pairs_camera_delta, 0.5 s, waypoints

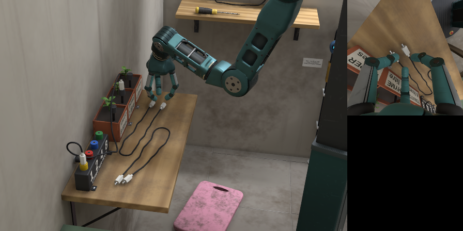R -46 -71 1808, -3 87 50, 21 49 -84, 33, tips 0 -25 153, 21 12 152, -21 12 152. Base. Camera 955, 2 -85 -53

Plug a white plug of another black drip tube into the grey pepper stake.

position x=+1 y=+38 z=+24 rotation rx=-0.1 ry=+0.0 rz=+0.0 grip=-1 index index_x=+0 index_y=+0 index_z=+0 middle middle_x=+1 middle_y=+0 middle_z=+0 | base forward=+0 left=+0 turn_left=+0.0
